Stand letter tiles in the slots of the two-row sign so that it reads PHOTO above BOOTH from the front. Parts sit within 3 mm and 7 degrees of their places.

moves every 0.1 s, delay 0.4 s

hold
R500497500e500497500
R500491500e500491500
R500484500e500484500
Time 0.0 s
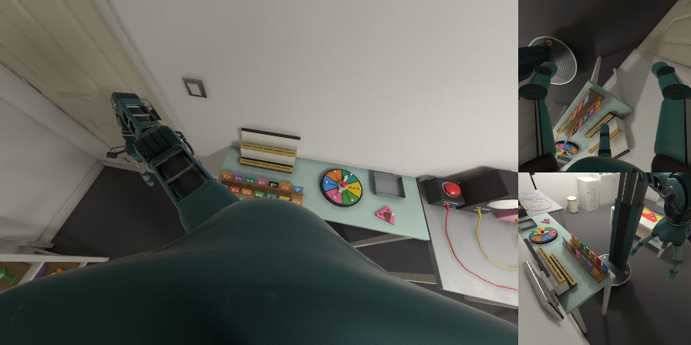C562 R399648339500600500509500600148t500416653i573542653m427542653e445581308

R501483500e500483500
R501488500e500488500
hold
R500500500
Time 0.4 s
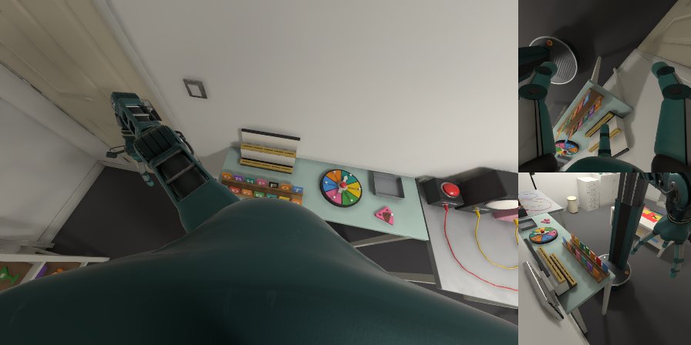C562 R399648339500600500509500600148t500416653i573542653m427542653e445581308

hold
hold
hold
B501500503
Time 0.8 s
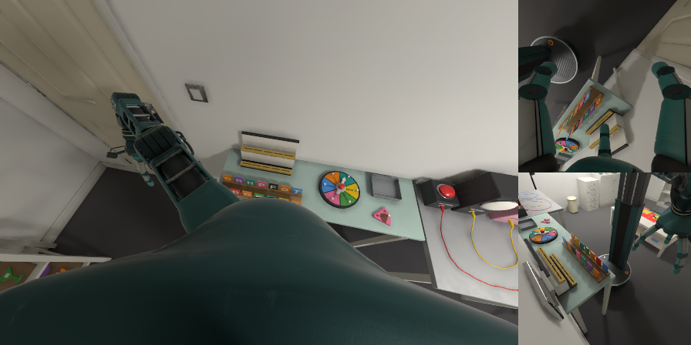C562 R399648339500600500509500600148t500416653i573542653m427542653e445581308

B503500513
B506500528
R499500500 B509500544
R498501500 B512501557
B515501567
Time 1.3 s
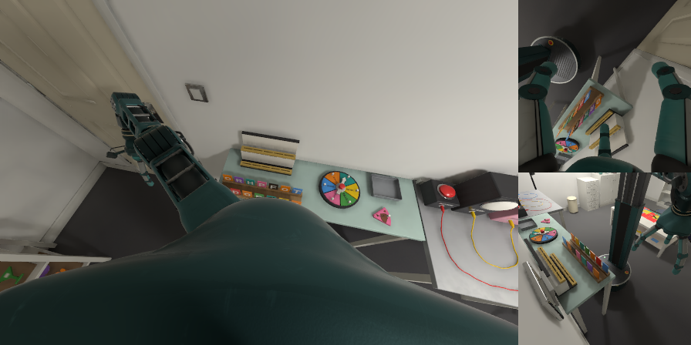C562 R399648339500600500509500600148t500416653i573542653m427542653e445581308

R498500499 B516501572
B516501574
B516501573
B515501567
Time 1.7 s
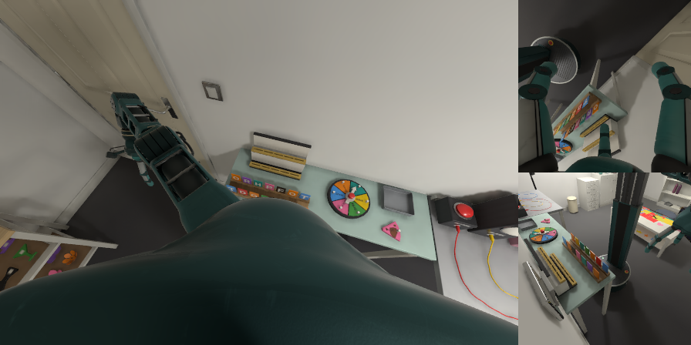C562 R399648339500600500509500600148t500416653i573542653m427542653e442581308

B512501557
R501500501 B510501545
B507500530
B503500514
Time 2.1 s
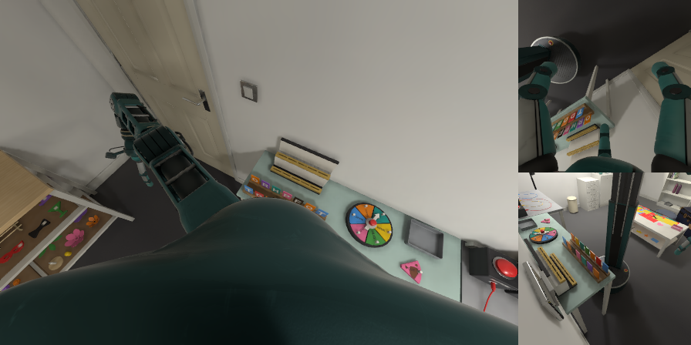C562 R399648338500600500509500600148t500416653i573542653m427542653e445581308

R502499500
R502499500
hold
hold
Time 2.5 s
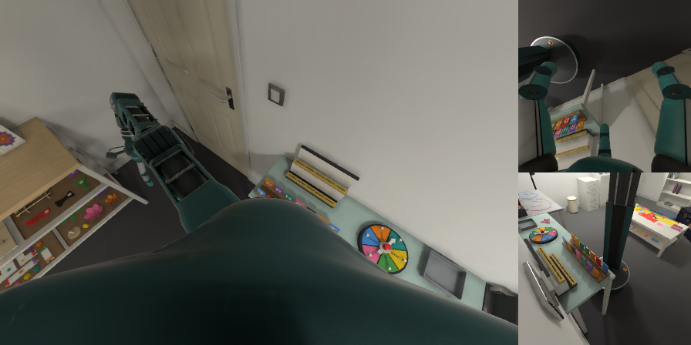C562 R399648338500600500509500600148t500416653i573542653m427542653e445581308

hold
R503504503501499500500t500504500i496498500m504498500
R507508506502497500500t500510500i492495500m508495500
R514514511503494501500t500512500i490494500m510494500
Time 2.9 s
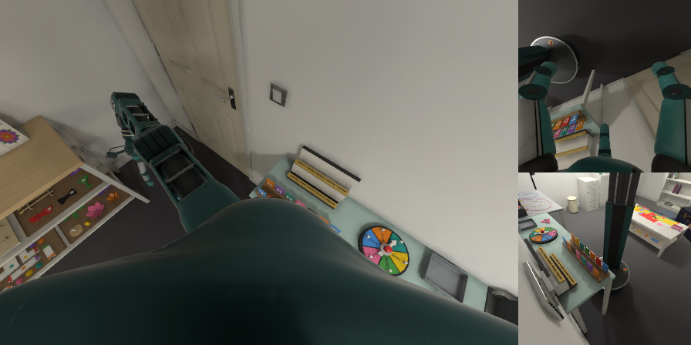C562 R399648339500600500509500600148t500416653i573542653m427542653e444580308

R520520515504491501500t500510500i491495500m509495500
R528528519504488500500t500507500i491495500m509495500
R534531522505485500500t500505500i491495500m509495500
R539531523505484500500t500505500i491495500m509495500
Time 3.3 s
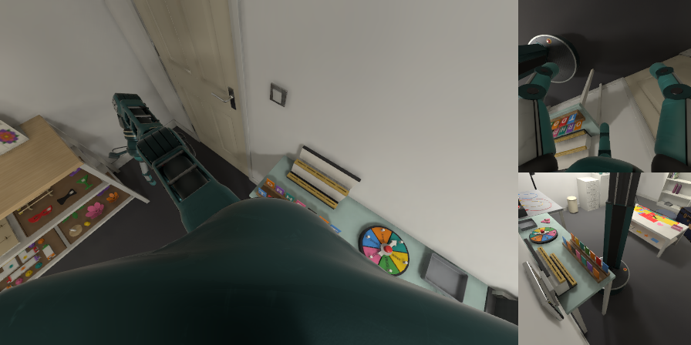C562 R401650341500600502506498600137t500423653i567538653m433538653e446583309

R541531522504483499500t500506500i491495500m509495500
R542527521503483498500t500507500i490494500m510494500
R544524520503482498500t500508500i490494500m510494500
R546523519502482498500t500508500i490494500m510494500
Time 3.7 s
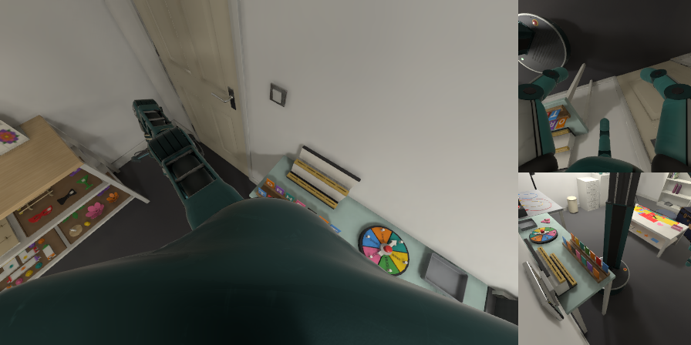C562 R413662349498600508487492599114t500433653i556532653m444532653e453590311

R547520519502481497500t500508500i490494500m510494500
R548517518502481497500t500508500i490494500m510494500
R548515517501481497500t500508500i489494500m511494500
R549513515501482497500t500511500i489494500m511494500
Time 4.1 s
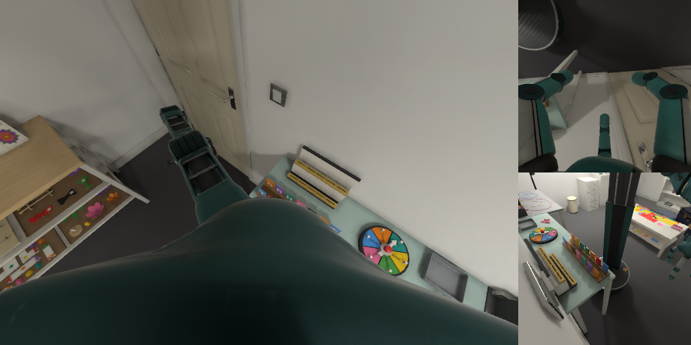C562 R432673358497599512463488592091t500441653i544526653m456526653e461593315

R549511514501482497500t500512500i489493500m511493500
R549510510500482497500t500512500i489493500m511493500
R548508507501482497500t500513499i490494499m510494499
R549506501501483497500t500513499i494497499m506497499
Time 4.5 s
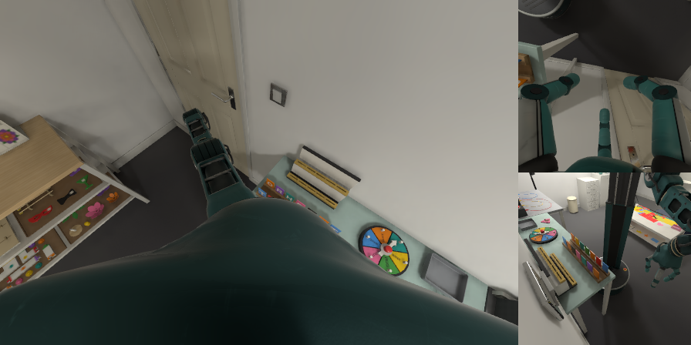C562 R452680365497599512439489578065t500451653i532519653m468519653e470602315

R548505495501484497500t500513500i496498500m504498500
R546503490501486497500i499500500m501500500
R545502484501488498500t500506497i489493495m511493495
R543500478500489498500t500502500i499499500m501499500
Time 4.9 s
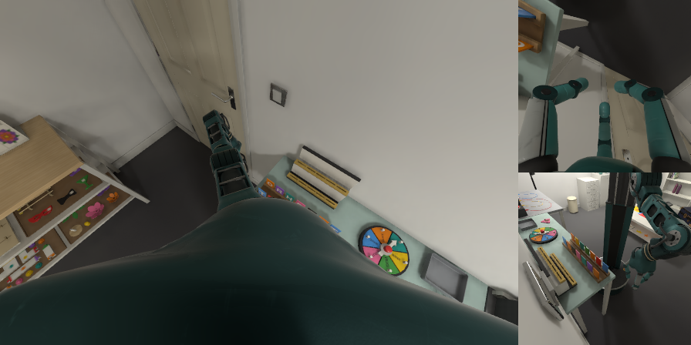C562 R473684369497599512420491559036t500467653i520511653m480511653e481614310

R542499473500490498500t500504499i496498498m504498498
R541498468500491498500t500511496i490494494m510494494
R540497464500492498500t500500501i503502502m497502502
R538496461500493498500t500498502i506503503m494503503
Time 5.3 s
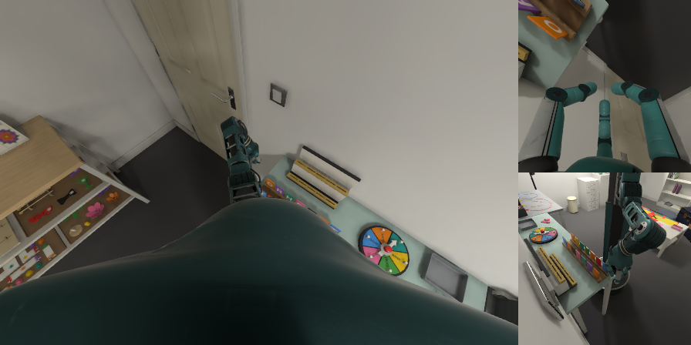C562 R492685364498599513410492542019t500479651i514508651m486508651e491628298

R537497459500494498500t500495503
R536497458499495498500
R534498458499495498500
R533499458498496498500
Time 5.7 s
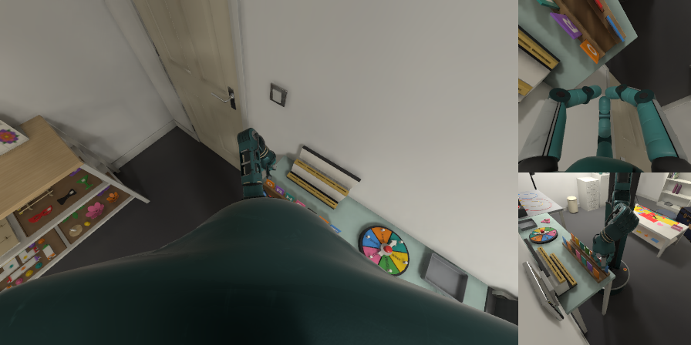C562 R509684350498599512405495530011t500484651i511506650m489506650e499638281

R533500456498496498500
R532500456497497497500
R530501456497497497500
R526502461497498498500
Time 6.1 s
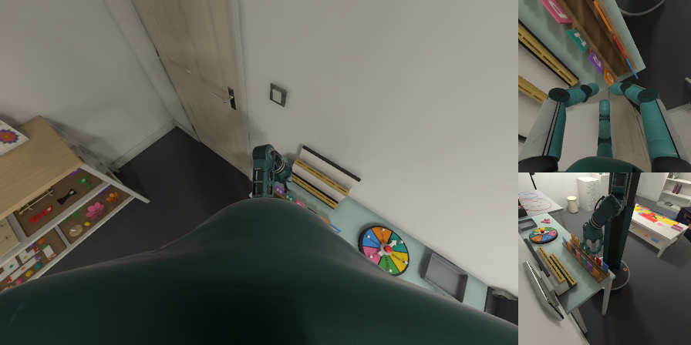C562 R524683332500599512403497523022t500481652i517510652m483510652e502643264

R521502467497498498500
R514501477497499498500
R508501485
R503501493499500499500
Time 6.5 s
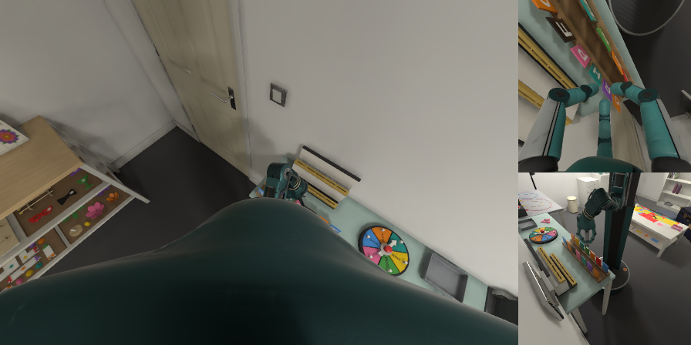C562 R538683314502600508402500518022t500481652i517510652m483510652e502645250

hold
hold
R500504500
R500509499
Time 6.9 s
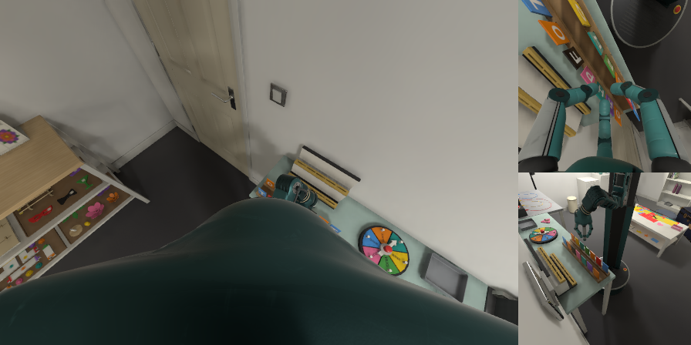C562 R543684305503600505401502517022t500481652i517510652m483510652e500645246

R500517498
R500523497500499500500
R499525497
R499522497
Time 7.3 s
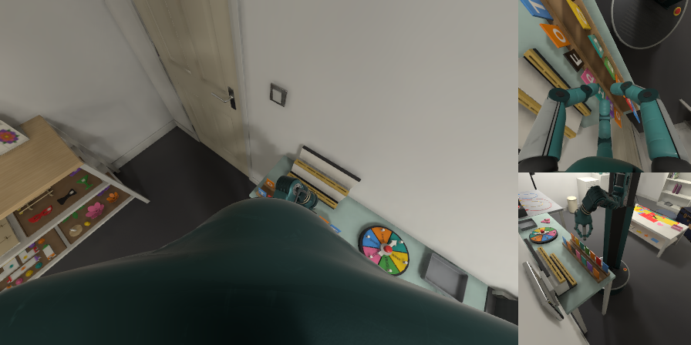C562 R543684304504600505401503517022t500481652i517510652m483510652e500645245

R500515498
R500509499
R500506500
R500505500
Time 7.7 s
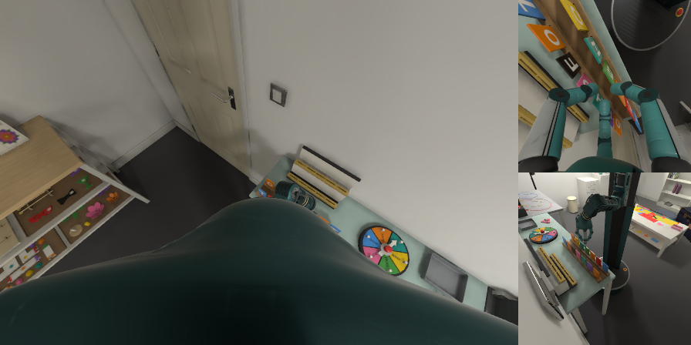C562 R543694303504600505401503516022t500481652i517510652m483510652e499645242

R500504500
hold
hold
R500500500
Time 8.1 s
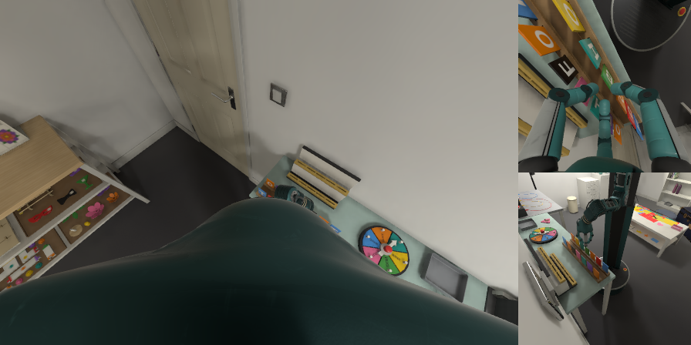C562 R543698303504600505401503516022t500481652i517510652m483510652e499645242

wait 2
R499503502
R498507504
R498513504
R498518503
R499517501
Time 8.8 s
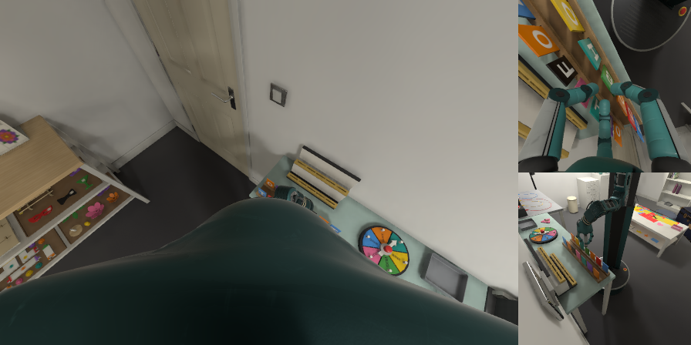C562 R543699303504600505401503516022t500481652i517510652m483510652e499645242

R500511500
R500505500
hold
hold
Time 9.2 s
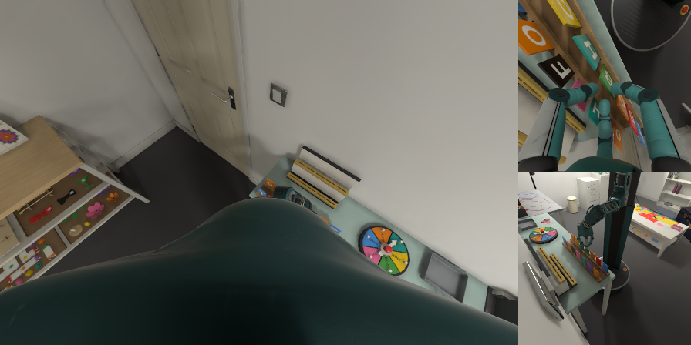C562 R542705304504600505401503516022t500481652i517510652m483510652e499645243

Rt500503500i498499500m502499500
Rt500505500i496498500m504498500
Rt500505500
Rt500505500i496497500m504497500
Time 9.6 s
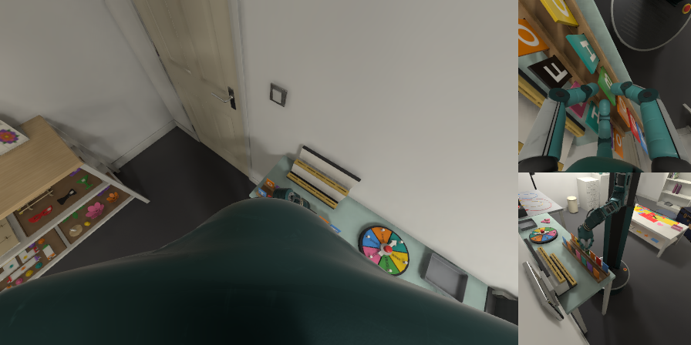C562 R542707304504600505401503516022t500481652i517510652m483510652e499645243

Rt500505500i496497500m504497500
Rt500505500i496497500m504497500
Rt500505500i495497500m505497500
Rt500500499i500500499m505497500
R500499500t500499499i500500499m505497499
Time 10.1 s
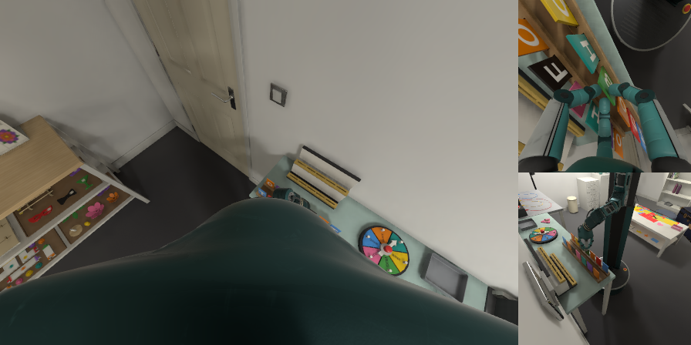C562 R542707304504600505401503516013t500486652i513508652m487508653e499645243

R500494500t500502499i496498498m502499498
R500487500t500514494i481489490m515491490
R501476501t500525486i469482477m527484477
R502466504t500530479i462478465m535480466
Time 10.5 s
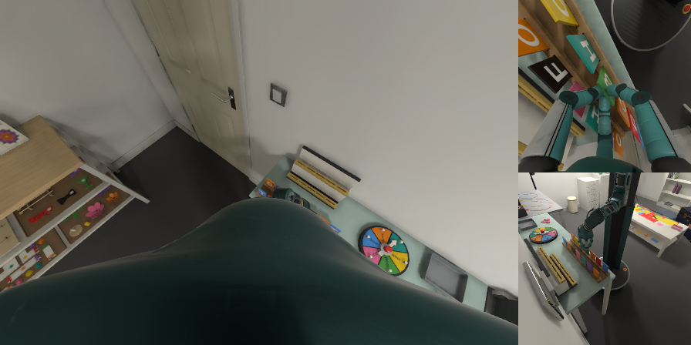C562 R542707304504600505401503516006t500490653i512507653m491505653e499645243

R506459514t500528480
R509460525499500501500t500527480m533481468
R507469538498500501500
R503480548498500501500
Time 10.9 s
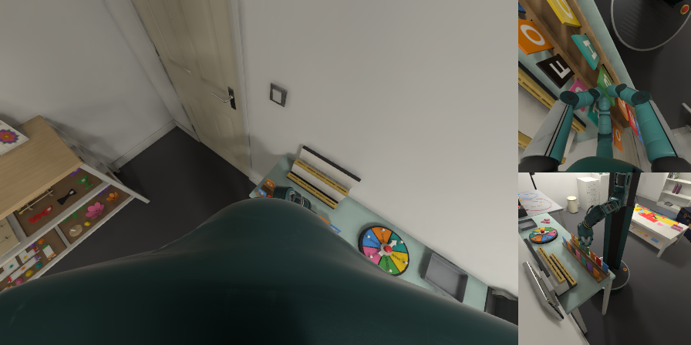C562 R542700304504600505401503516000t500494651i510506653m494503651e499645243

R499492554
R497501555499500501500
R497510554499500501500
R500516551499500501500
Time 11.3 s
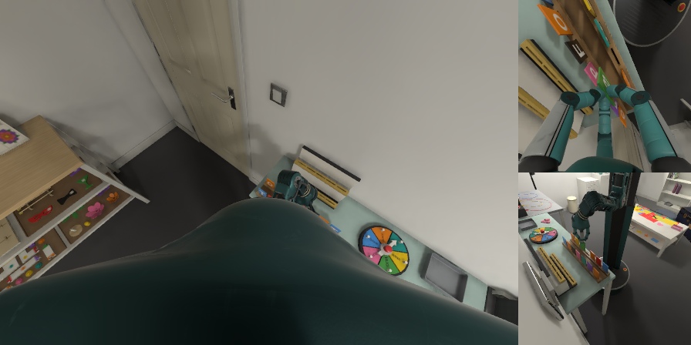C562 R545685317503600504401502516000t500494651i510506652m495503651e505644260

R506520546
R511520540500500501500
R513517531
R513513523
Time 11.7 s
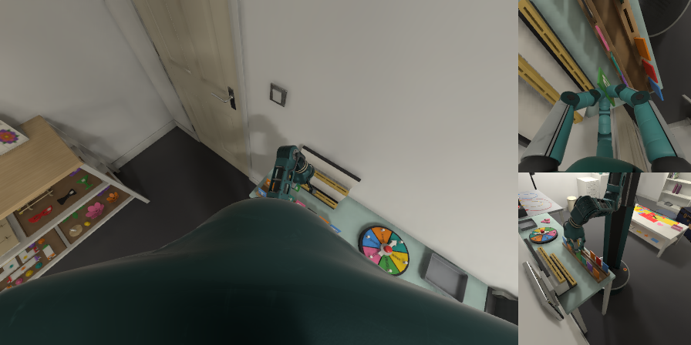C562 R544687339502600501401502516000t500494651i510506652m495503651e510638281

R510509514
R507506508
R503504503
R501504501
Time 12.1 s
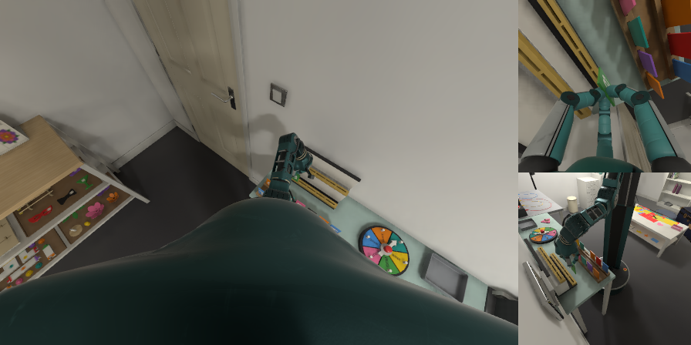C562 R548694354500600500401500516000t500494651i510506652m495503651e514629295

R500504500
hold
R500501500
hold
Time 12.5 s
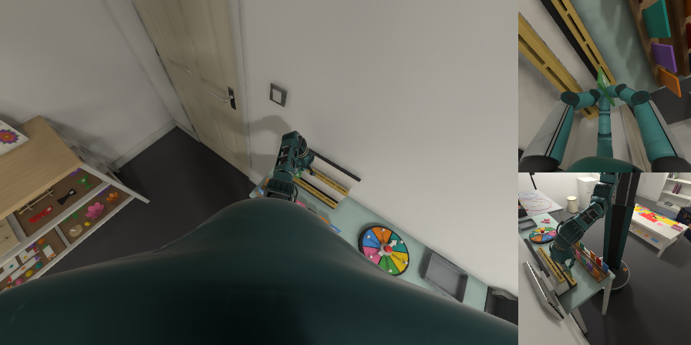C562 R551697358501600500401500516000t500494651i510506652m495503651e515626298

hold
hold
R499501502
R498502504
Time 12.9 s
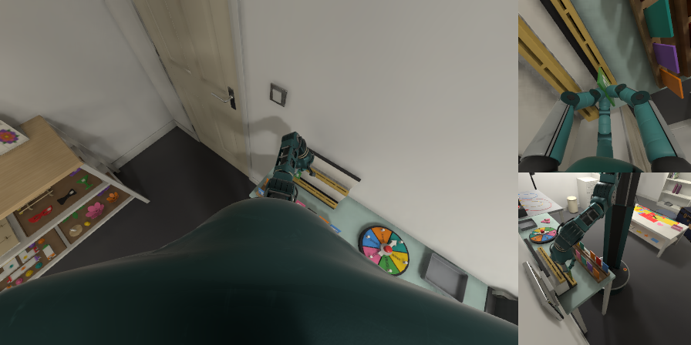C562 R551698358501600501401501516000t500494651i510506652m495503651e515626298

R498502505499500501500
R498503505
R499504503
R499505501
R500507499
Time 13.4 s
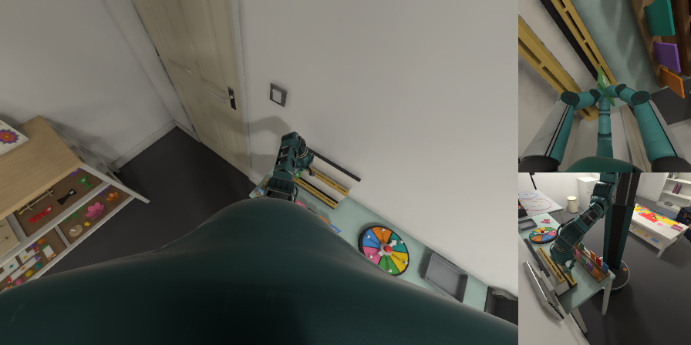C562 R550698359501600500401501516000t500494651i510506652m495503651e515625300

R500508500
R500507500
R500505500
R500506500
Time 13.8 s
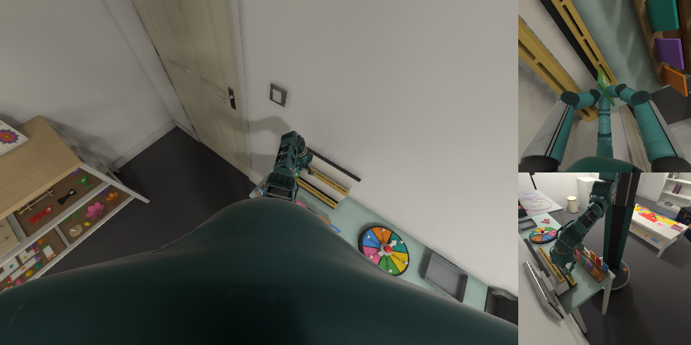C562 R550700360500600500401500516000t500494651i510506652m495503651e516623302

R500508500
R500507500
R500505500
hold
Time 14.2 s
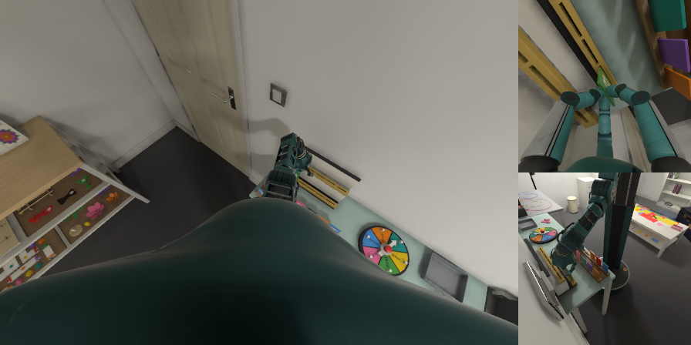C562 R550703360500600500401500516000t500494651i510506652m495503651e516621304

R500501500
hold
hold
Ri464479466
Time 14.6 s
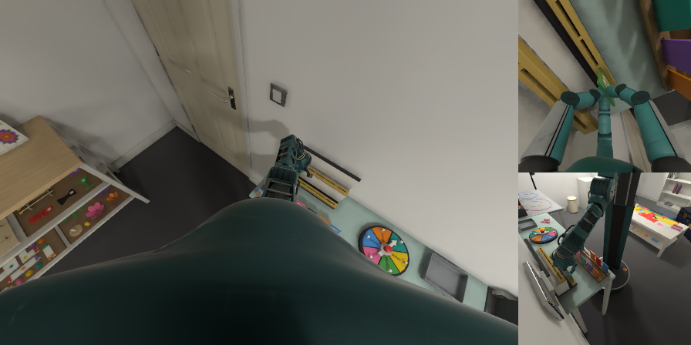C562 R550706360500600500401500516000t500494651i510506652m495503651e517620305

Rt500519487i471483477m525486479
Rt500503496i489493492m507496493
Rt500492501i502501499m494504500
Rt500491502i504502500m492505502
Rt500491502i504502500m491505502
Rm493504502
Rt500498500i501501500m498501500
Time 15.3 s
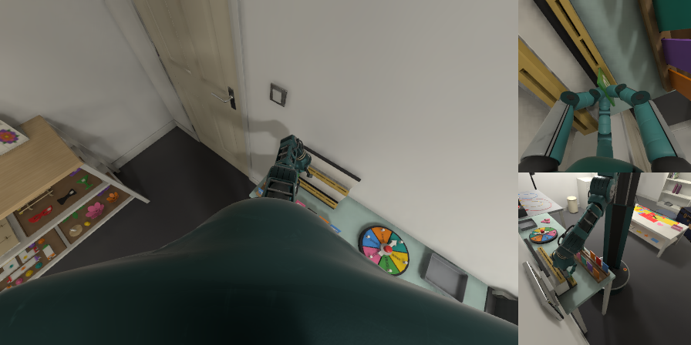C562 R550706360500600500401500516001t500493651i510506652m494504651e517620306

R500499500t500501500
R500495500t500501500
R501489501t500497500i503502500m498501500
R500483501
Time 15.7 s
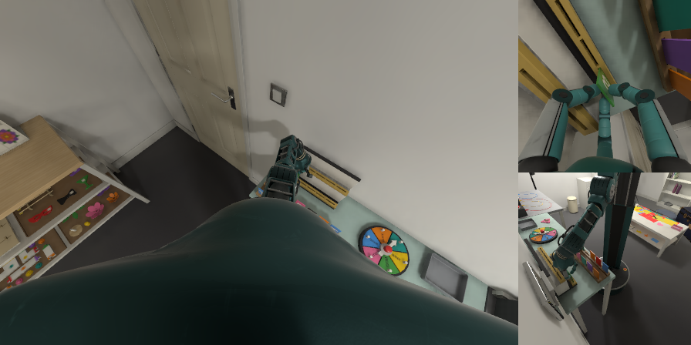C562 R550706360500600500401500516017t500483652i514508652m485509653e517620305

R497480500
R486483495
R474489490501500499500
R462495486502500498500
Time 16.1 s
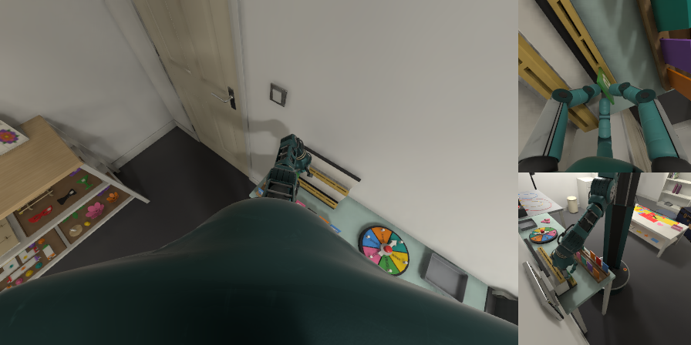C562 R550704360500600500401500516017t500484652i515508652m485509652e516621304

R455499483502500498500
R452501482502500498500
R454502483502500499500
R462502486
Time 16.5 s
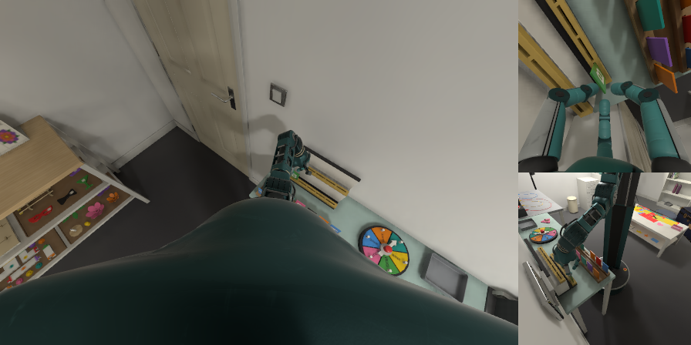C562 R544697358500600501401500516023t500480652i517510652m483510652e512627298

R471502489500500500500
R480501493500500500500
R488501496
R495502499
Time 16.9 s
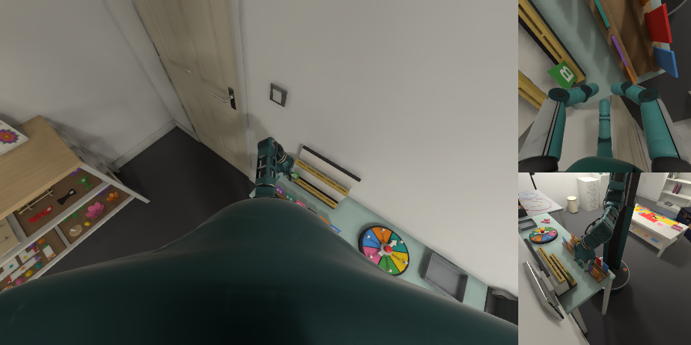C562 R526697352504600504401503516023t500480652i517510652m483510652e503635286

R498504500
R500503500
R500502500
hold
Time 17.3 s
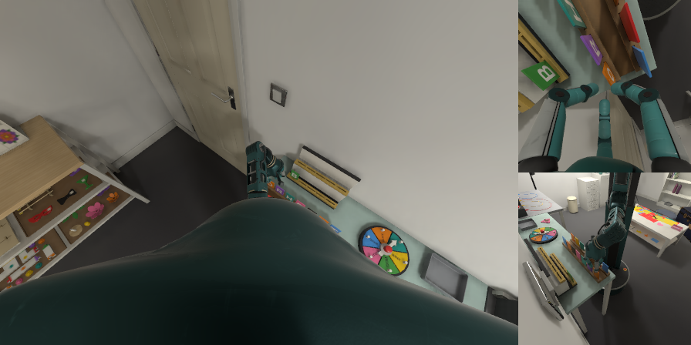C562 R516697348504600505401503516023t500480652i517510652m483510652e499637282

hold
hold
R500504500
R501508500
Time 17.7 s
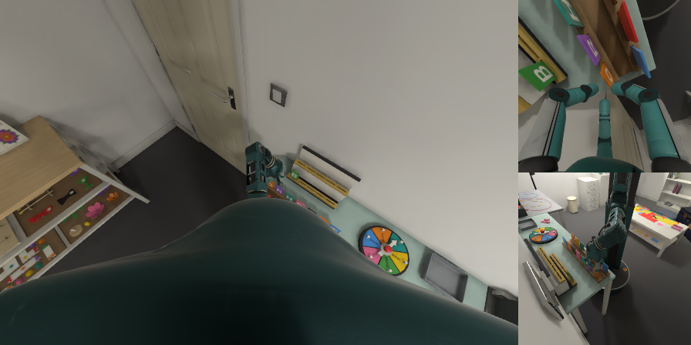C562 R516699348504600505401503516023t500480652i517510652m483510652e499637282

R501515500
R500519500
R500517500
R500511500
R500505500
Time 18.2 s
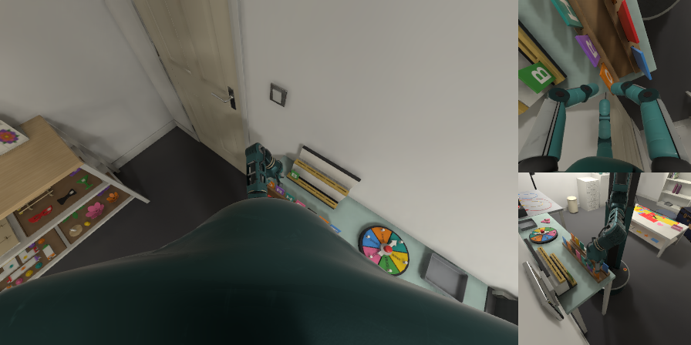C562 R516701348504600505401503516023t500480652i517510652m483510652e499637283

hold
hold
Rt500505500i496498500m504498500
hold
